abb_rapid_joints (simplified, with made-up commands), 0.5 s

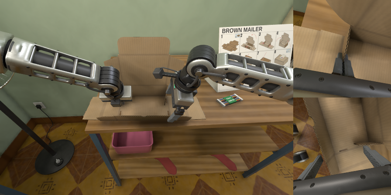R joints 78 39 -78 111 -108 82 -18, 454 -88 77, 26 19 -95, 96 -4 26, 110. L joints 107 25 -126 103 -113 54 90, 521 110 26, 48 1 -88, 3 -100 0, 2. Torso joints 331. Base. Head 0 42. Camera 122 0 411, 74 0 -67, 0 -100 0
T_ROB_R: MoveAbsJ [78.5,38.6,-78.3,111.5,-107.8,81.9,-17.6], v10, fine, tool0;
T_ROB_R: g_MoveTo 109.8;
T_ROB_L: MoveAbsJ [106.8,25.3,-126.1,102.6,-113.3,54.5,89.8], v10, fine, tool0;
T_ROB_L: g_MoveTo 2.5;
Set_torso [330.5];
Set_base [0.0,0.0,0.0];
Set_head [-0.1,42.0];

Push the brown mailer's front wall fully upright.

T_ROB_R: MoveAbsJ [78.2,34.1,-78.1,97.3,-102.0,82.0,-27.6], v150, fine, tool0;
T_ROB_L: MoveAbsJ [105.7,25.0,-126.4,101.8,-112.8,53.6,89.0], v20, fine, tool0;
T_ROB_L: g_MoveTo 0.0;
Set_base [0.1,0.0,0.0];
